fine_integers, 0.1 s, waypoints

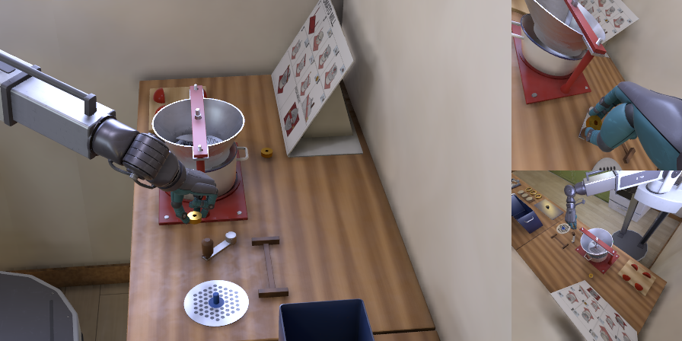R 610 -378 106, 0 0 -100, 87 49 0, 21, tips 15 27 122, 23 61 123, 6 65 123, -8 29 69, -16 30 60. Base. Camera 460 -1678 1142, 17 80 -58, 98 -21 0
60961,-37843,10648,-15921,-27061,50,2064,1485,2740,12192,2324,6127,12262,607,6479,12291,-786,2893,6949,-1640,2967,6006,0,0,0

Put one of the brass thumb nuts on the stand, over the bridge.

66909,-34019,17648,-15819,-27129,26,583,1588,4033,11838,2241,5604,12167,593,5870,12078,-782,2812,6449,-1592,2967,5991,11,64,0
